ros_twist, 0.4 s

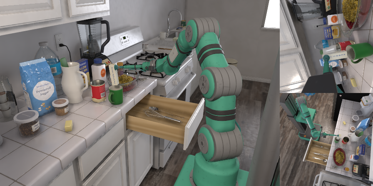R 684 -340 1150, 97 20 -11, -11 -2 -99, 0. Camera 1 684 1553, 42 -81 -42, -89 -45 -2

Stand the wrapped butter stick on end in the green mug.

twist: {linear: {x: -0.001, y: -0.001, z: -0.068}, angular: {x: 0.00, y: -0.04, z: 0.01}}
gripper: {position: 0.000}
